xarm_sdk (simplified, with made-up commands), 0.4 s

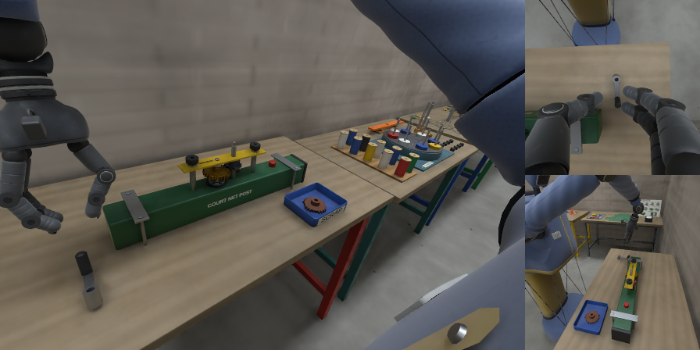R 576 196 177, -29 -2 -96, 8 100 -5, 31, tips 0 -27 176, 15 26 178, -15 26 178. Camera 152 163 472, 65 -56 -51, -60 -80 11
arm.set_servo_cartesian([576.1, 196.3, 177.0, -177.1, -16.8, 174.9])
arm.set_gripper_position(173)
arm.move_thumb(0.0, -27.3, 176.1)
arm.move_index(15.2, 26.3, 177.9)
arm.move_middle(-15.2, 26.2, 177.7)

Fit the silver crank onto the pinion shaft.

arm.set_servo_cartesian([555.1, 203.0, 98.3, -183.0, -20.1, 191.3])
arm.move_thumb(0.0, -27.6, 176.2)
arm.move_index(15.2, 26.0, 178.1)
arm.move_middle(-15.2, 26.0, 177.7)
